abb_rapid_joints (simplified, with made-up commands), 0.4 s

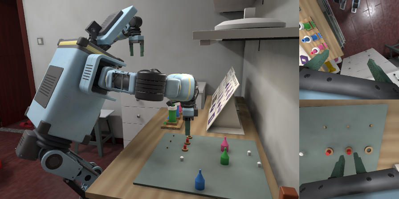R joints 98 98 -78 123 87 -79 69, 347 -482 71, 0 0 -100, 69 72 0, 26. L joints 146 24 -76 84 113 -115 68, 484 120 403, 0 0 -100, 0 100 0, 110. Torso joints 355. Base. Camera -384 -1179 476, 58 78 -24, 80 -60 -3
T_ROB_R: MoveAbsJ [98.0,97.7,-78.2,122.7,86.7,-79.1,69.2], v10, fine, tool0;
T_ROB_R: g_MoveTo 26.0;
T_ROB_L: MoveAbsJ [146.3,24.1,-76.1,83.7,112.7,-115.3,67.8], v10, fine, tool0;
T_ROB_L: g_MoveTo 110.0;
Set_torso [355.1];
Set_base [0.0,0.0,0.0];

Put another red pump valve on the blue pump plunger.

T_ROB_R: MoveAbsJ [97.3,97.6,-78.8,122.6,86.0,-78.0,69.3], v20, fine, tool0;
Set_base [0.0,0.1,0.0];
